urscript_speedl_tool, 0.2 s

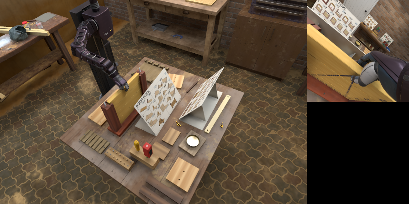R -274 946 922, 1 100 1, 82 0 -57, 21, tips 12 23 104, 20 56 106, 6 56 105, -8 34 48, -17 30 48. Base. Camera 1232, -6 77 64, 100 8 0

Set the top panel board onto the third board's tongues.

speedl(in_tool([0.000, 0.000, 0.000, 0.00, 0.00, 0.00]), a=5)
rq_move(172)
set_thumb([-0.003, -0.037, 0.006])
set_index([0.001, 0.030, 0.004])
set_middle([0.000, 0.030, 0.004])
set_ring([0.000, 0.000, 0.000])
set_little([-0.001, 0.005, -0.006])
set_base([0.000, 0.000, 0.00])
